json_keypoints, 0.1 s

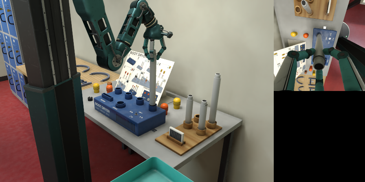R 212 325 365, -1 0 -100, -71 -70 1, 24, tips 0 -21 151, 17 10 152, -18 10 152. Base. Camera 653 -725 676, -41 82 -39, 89 45 -1
{"arm": {"points": [213.1, 324.5, 485.1, 227.8, 340.0, 364.9, 196.3, 309.0, 365.2], "thumb": [0.0, -21.3, 151.2], "index": [16.9, 9.8, 151.7], "middle": [-17.6, 10.2, 151.9]}, "base": [0.0, 0.0, 0.000]}

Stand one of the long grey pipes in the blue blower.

{"arm": {"points": [213.3, 324.3, 474.1, 229.4, 341.2, 353.9, 194.9, 307.3, 354.2], "thumb": [0.0, 12.7, 129.3], "index": [-24.1, -13.2, 114.7], "middle": [24.0, -13.6, 113.6]}}
